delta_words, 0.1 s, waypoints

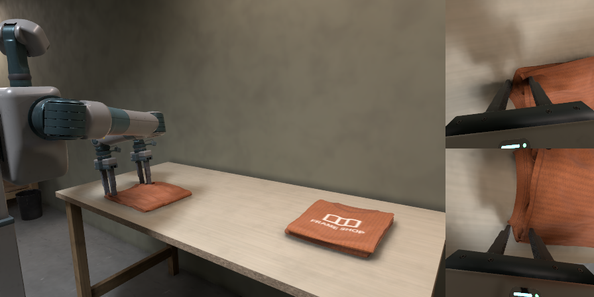R -549 485 1459, 11 99 -9, 76 -15 -63, 50. L -419 485 1614, 11 99 -10, 76 -15 -63, 50. Base. Camera 503, -1 19 98, 100 3 0

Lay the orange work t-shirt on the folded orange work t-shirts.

R right 2 down 1 near 1 tipnear 1 tipright 1 close 1 L right 1 down 1 near 1 tipaway 0 close 1 B500500500
